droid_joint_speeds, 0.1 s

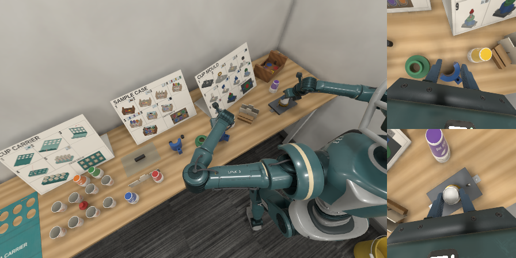R joints 77 19 -86 86 -124 78 65, 565 -39 77, 42 3 -91, 7 -100 0, 37. L joints 68 92 -77 125 -112 64 45, 403 400 109, 41 4 -91, 10 -100 0, 45. Torso joints 366. Base. Camera -109 512 936, 52 3 -85, -8 -99 -8

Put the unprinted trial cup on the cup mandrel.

[-0.01, 0.01, 0.00, 0.03, -0.02, -0.01, 0.03, 0.68, 0.00, 0.01, 0.00, 0.00, 0.00, 0.00, 0.00, 0.59, 0.000, 0.000, 0.000, 0.00]
